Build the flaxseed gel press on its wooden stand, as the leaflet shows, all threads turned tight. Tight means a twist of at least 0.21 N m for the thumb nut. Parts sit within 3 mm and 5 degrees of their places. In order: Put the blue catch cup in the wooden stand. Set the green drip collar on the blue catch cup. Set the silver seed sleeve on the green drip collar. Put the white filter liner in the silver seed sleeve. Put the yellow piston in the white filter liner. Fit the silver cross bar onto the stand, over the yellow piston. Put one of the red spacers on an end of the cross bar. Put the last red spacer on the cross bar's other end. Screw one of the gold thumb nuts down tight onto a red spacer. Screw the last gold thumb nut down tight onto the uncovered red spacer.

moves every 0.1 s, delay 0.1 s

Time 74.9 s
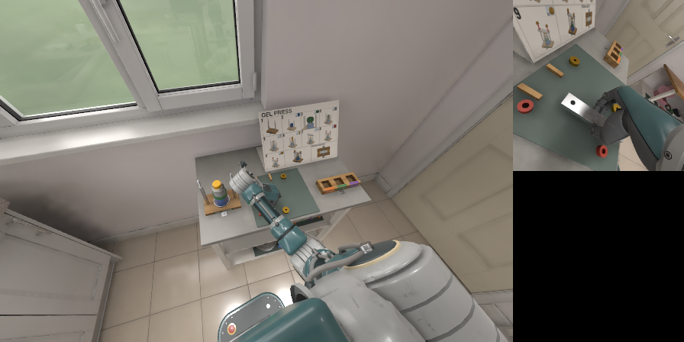C551 R511671351500600500597499526022t516530623i523567625m506567624r490540560l479540554e537634279 E474551

R500481499t502526490r500501497l500500498e479503490
R499489497e486501494
R500495498i499486496l500501498e494500499
hold
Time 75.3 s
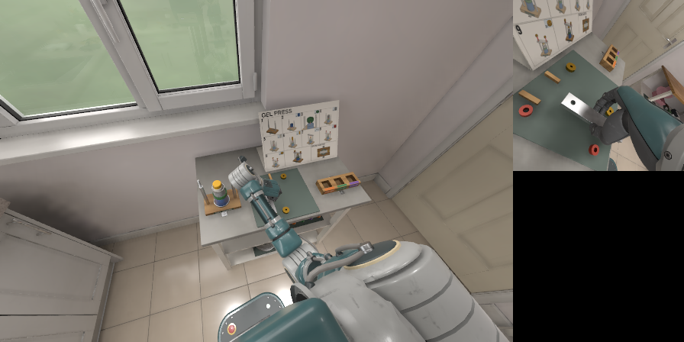C551 R512666351501600500597500526022t515530623i523567625m506567625r491541557l479540552e531635276 E474551

Rr499501499
R499499499
hold
Rr500502499l500501500
R499498499
R498498499
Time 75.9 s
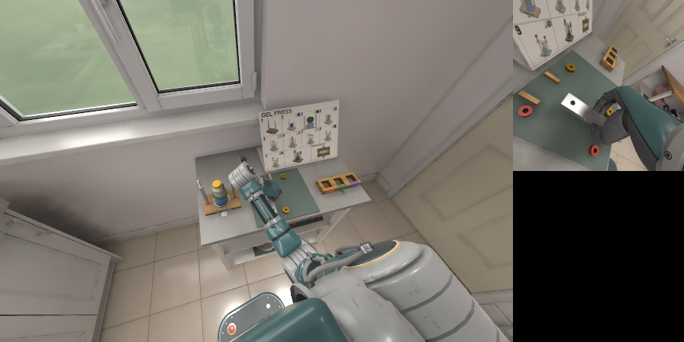C551 R512666351501600500597499526022t515530623i523567625m506567625r490543556l478542551e531635276 E474551

hold
hold
R500499499
hold
R500495499500498500500
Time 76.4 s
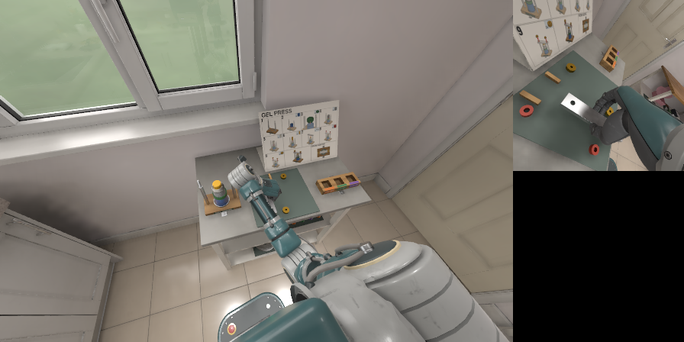C551 R511666351501600500597499526022t515530623i523567625m506567625r490543556l478542551e530635276 E474551

R499487499500494500500e500500499
R498478499500490500500e498501497
R496470499500486500500e496501497
R493466499500483499500e496500499
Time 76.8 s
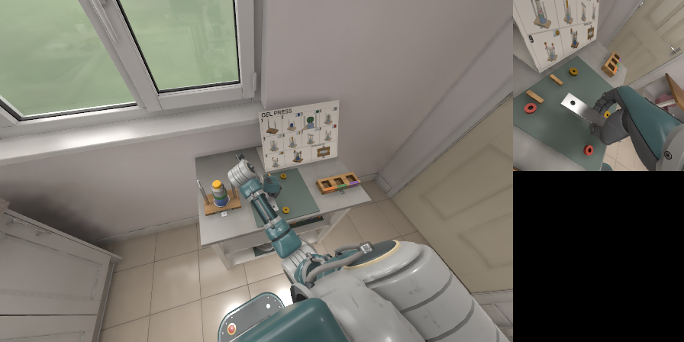C551 R510657351500600500592500539022t515530623i523567625m506567625r490543556l478542551e530635275 E474551

R490465499500482499500e496499501
R488467499500481500500e495499503
R486468499500481500500e494499504
R484469499500482500500e492498506
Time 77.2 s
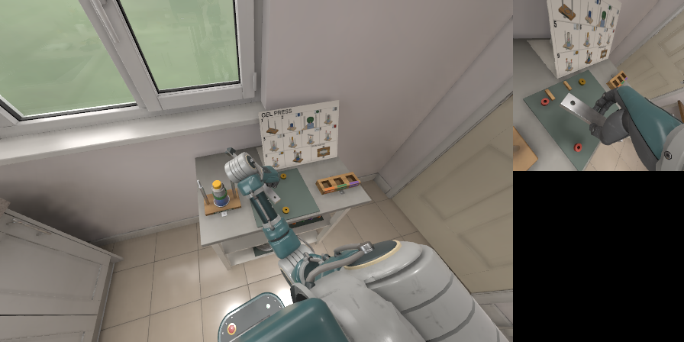C551 R506643351501600499577499564022t515530623i523567625m506567625r490543556l478542551e527635276 E474551

R482469499501482500500e489497507
R481469500501482500500e487496508
R480470499500482499500e485495509
R479472499500481499500e485494509
